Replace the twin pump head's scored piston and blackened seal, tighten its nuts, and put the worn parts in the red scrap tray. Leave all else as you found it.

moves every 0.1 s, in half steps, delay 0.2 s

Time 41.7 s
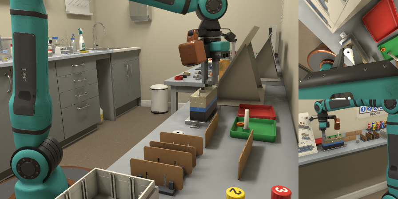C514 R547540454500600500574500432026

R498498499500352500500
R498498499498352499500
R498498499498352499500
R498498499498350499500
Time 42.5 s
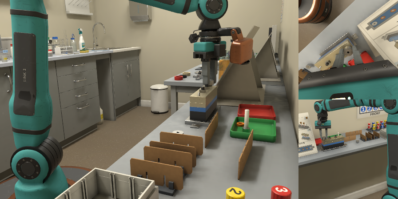C514 R547540454500600500568500573026

hold
R498498499500498500500
hold
hold
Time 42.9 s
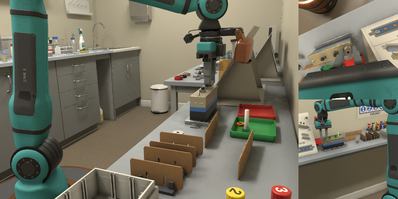C514 R547540454500600500553500584026

R498498499500544500510
R498498499500588500507
R498498499500628500500
R497496501500644500500
R497496501500648500500
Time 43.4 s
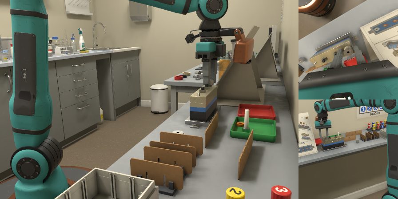C514 R547540454500600500566500575033

R497496501500648500500
R498498499500648500500
R498498499500648500500
R498498499500648500500
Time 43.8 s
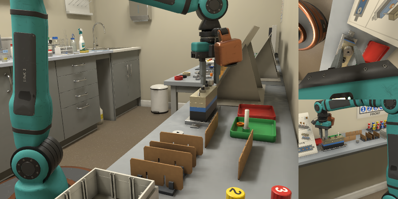C514 R547540454500600500600500508033

R497498501500650500500
R497496501500650500500
R497496501500634500487
R498496499500560500500
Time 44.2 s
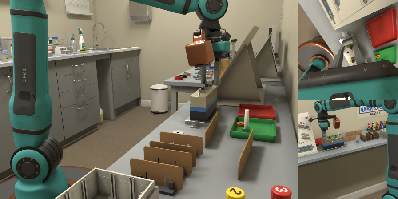C514 R547540454501600500576500435033

R496498499500474500500
R496498499500404500500
R496498499500368500500
R498498499500356500500
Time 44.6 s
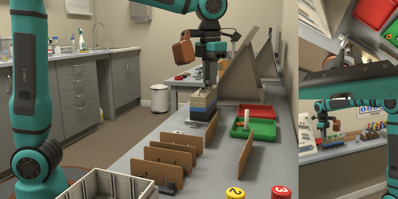C514 R547540454501600500539500408026

R498498499500352500500
R498498499500350500500
R498498499498350499500
R498498499498350499500
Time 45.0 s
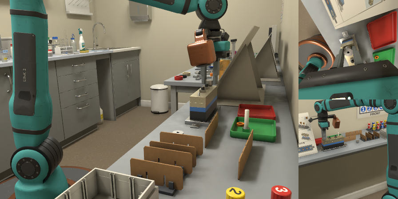C514 R547540454500600500590500456026

R498498499498350499500
R498498499498352499500
R498498499500358500500
R498498499500396500500
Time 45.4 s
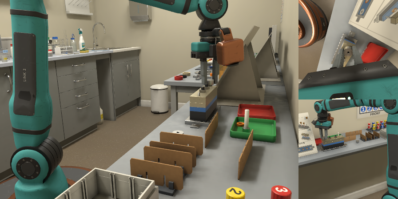C514 R547540454500600500594500534026

R498498499500438500500
hold
hold
hold
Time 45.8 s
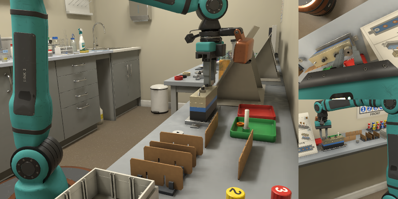C514 R547540454500600500557500582026

hold
R498498499501544498510
R498498499501588498507
R498498499500628500500
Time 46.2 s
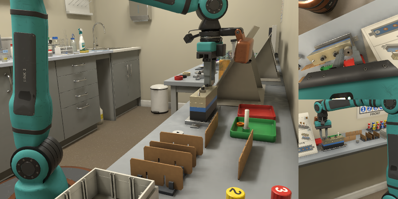C514 R547540454500600500553500585026

R497496501500644500500
R497496501500648500500
R497496501500648500500
R498496499500648500500
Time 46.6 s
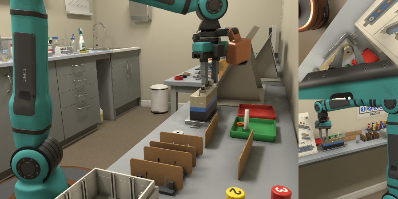C514 R547540454500600500589500546033

R498498499500648500500
R498498499500648500500
R497498501500650500500
R496498501500650500500
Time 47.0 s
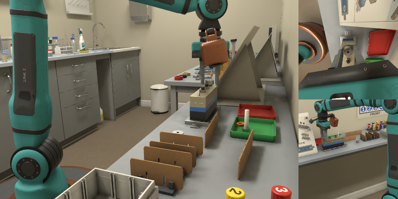C514 R547540454501600500595500469033

R497496501502634501487
R498496499502560501500
R498496499502474501500
R498496499500404500500
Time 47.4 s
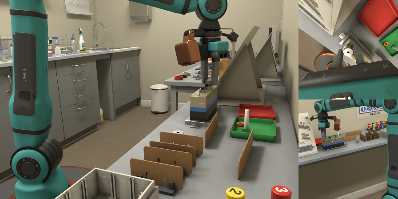C514 R547540454501600500546499411026

R498496499500368500500
R497496501500356500500
R497496501500352500500
R497496501500352500500
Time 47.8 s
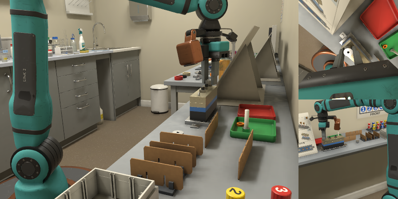C514 R547540454500600500567500426026

R497496501500350500500
R497496501500350500500
R498496499500350500500
R498496499501352498500
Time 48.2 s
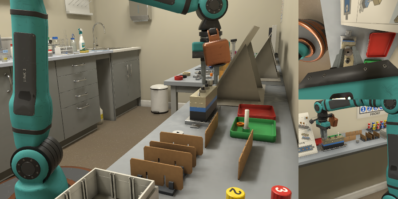C514 R547540454500600500600500495026

R498496499501360498500
R497496501501396498500
R497496501500438500500
hold
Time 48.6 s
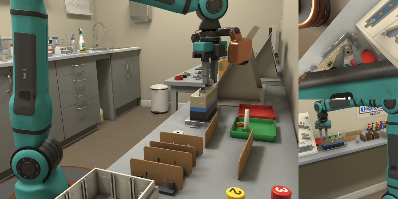C514 R547540454500600500574500567026

hold
hold
hold
R498496499501544498510
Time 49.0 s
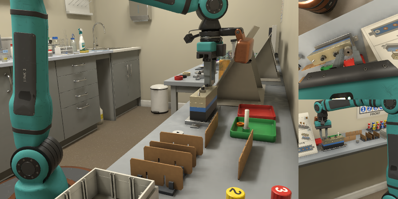C514 R547540454500600500554500584026

R498496499501588498507
R496498499500626500500
R496498501500642500500
R497498501500646500500
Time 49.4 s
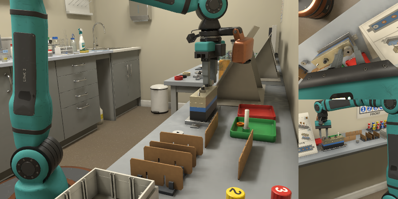C514 R547539454501600500572500569033

R497498501500648500500
R498498499500648500500
R498498499500650500500
R498498499500650500500
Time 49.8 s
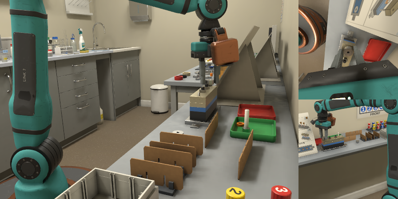C514 R547540454501600500600499499033

R497496501500650500500
R497496501502648501500
R497496501502634501488
R498498499502560501500
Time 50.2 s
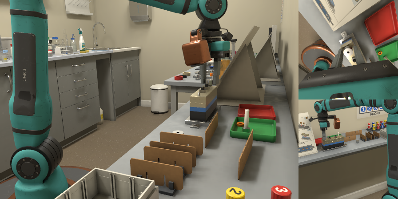C514 R547540454500600500569499428033

R498498499500474500500
R498498499500402500500
R498498499500368500500
R498498499500356500494
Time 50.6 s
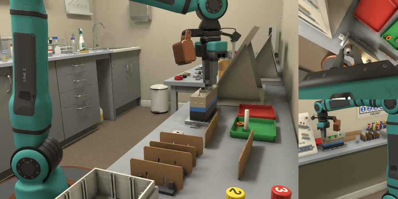C514 R547540454500600500545500411026

R498498499500352500500
R498498499500352500500
R498498499500352500500
R498498499501352498500
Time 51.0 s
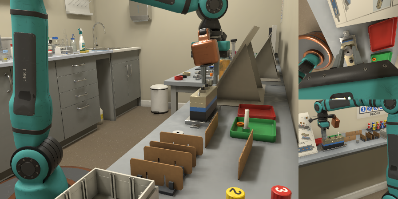C514 R547540454500600500594500466026

R498498499501350498500
R498498499501350498500
R498498499501358498500
R498498499501396498500
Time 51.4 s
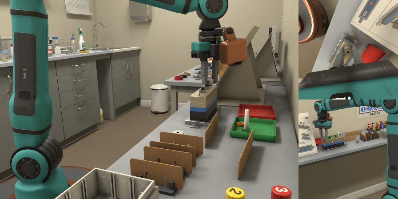C514 R547540454500600500590500543026

R498498499501438498500
hold
hold
hold
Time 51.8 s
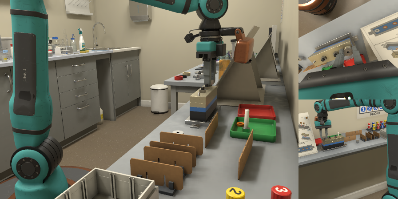C514 R547540454500600500555500584026

hold
R498498499498544499510
R498498499498588499507
R498498499500628500500
R498498499500644500500
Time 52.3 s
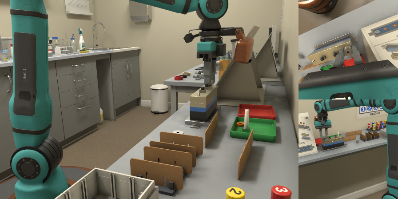C514 R547540454500600500555500583026

R498498499500648500500
R497498501498650499500
R497496501498648499500
R497496501500648500500
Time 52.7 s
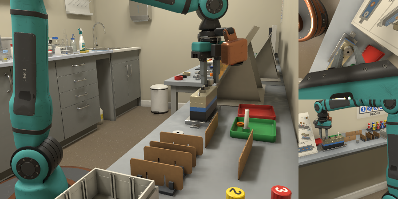C514 R547540454500600501596500528033

R497496501500648500500
R497498501500650500500
R496498501500650500500
R498498499500634500488
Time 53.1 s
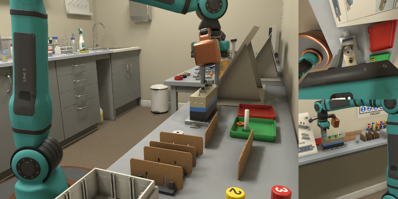C514 R547540454500600500587500451033

R498496499500560500500
R498496499500474500500
R497496501500404500500
R497496501500368500500
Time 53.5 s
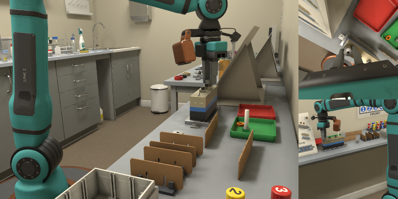C514 R547540454500600500535500406026

R497496501500356500494
R497496501500352500500
R497496501500352500500
R497496501500350500500
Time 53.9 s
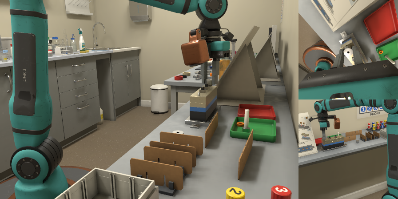C514 R547540454500600500580500440026

R497496501500350500500
R497496501500350500500
R497496501500352500500
R497496501500358500500
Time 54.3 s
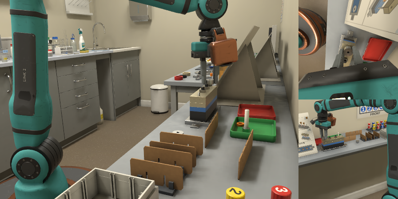C514 R547540454500600500599500515026

R497496501500396500500
R497496501500438500500
hold
hold
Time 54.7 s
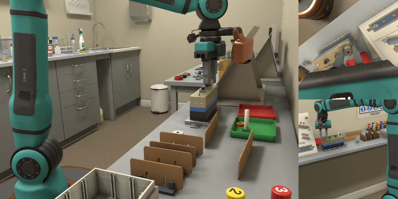C514 R547540454500600500563500578026

hold
hold
R497496501500544500510
R497496501500588500507
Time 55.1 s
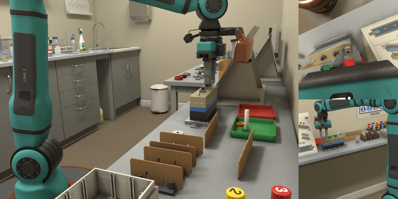C514 R547540454500600500553500585026

R498498499500628500500
R496498499500644500500
R496498499500648500500
R496498499500648500500
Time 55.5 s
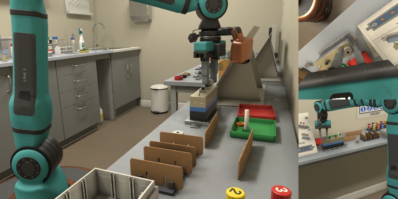C514 R547539455500600500578500562033

R498498499500648500500
R498498499500648500500
R497498501500648500500
R497496501500650500500
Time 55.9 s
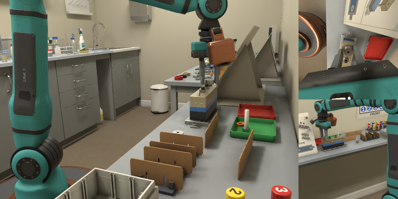C514 R547540454500600500599500489033

R497496501500650500500
R498496499500634500487
R498498499500560500500
R498498499500474500500
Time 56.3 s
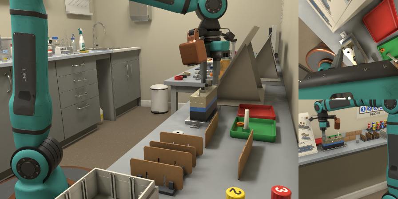C514 R547539454500600500561500421033

R498498499500404500500
R498498499500368500500
R497498501500356500500
R497498501500352500500
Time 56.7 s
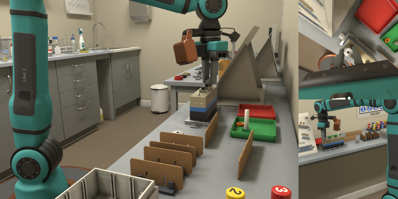C514 R547539454500600500552500415026

R497498501500352500500
R497498501500350500500
R497498501500350500500
R497498501500350500500
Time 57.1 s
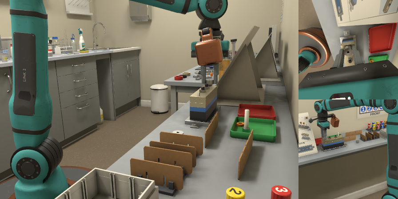C514 R547539454500600500597500475026

R497498501500352500500
R498498499500360500500
R498498499500396500500
R498498499500438500500
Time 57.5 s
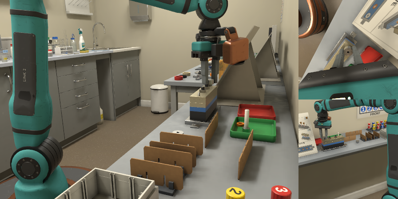C514 R547539454500600500585500552026

hold
hold
hold
hold
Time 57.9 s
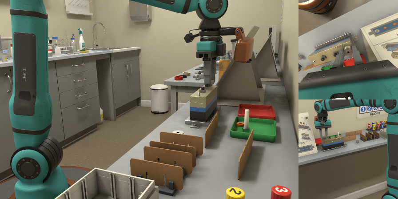C514 R547539454500600500554500584026

R497498501500544500510
R497498501500588500507
R497498501500626500500
R496498501500642500500
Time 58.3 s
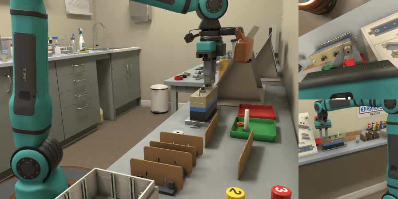C514 R547539454500600500560500580035

R496496499500646500500
R496496499500648500500
R498496499500648500500
R497498501500650500500
